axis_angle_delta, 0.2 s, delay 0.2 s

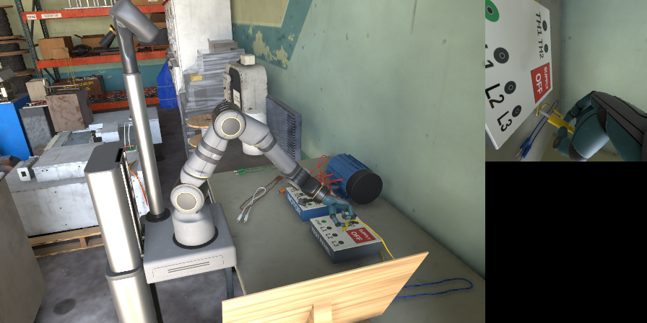R 525 -146 127, 4 -74 -68, 100 1 6, 1, tips 15 29 90, 16 47 92, 5 38 53. Base. Camera 38 -936 764, 19 89 -41, 97 -23 -6

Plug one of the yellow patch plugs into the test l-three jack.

position: -0.1 -0.3 -2.5; rotation: -0.98 0.19 0.10 0.7; gripper: 0.0; thumb: 0.2 1.0 -0.4; index: 0.2 -1.0 -0.6; middle: 0.0 0.1 0.0
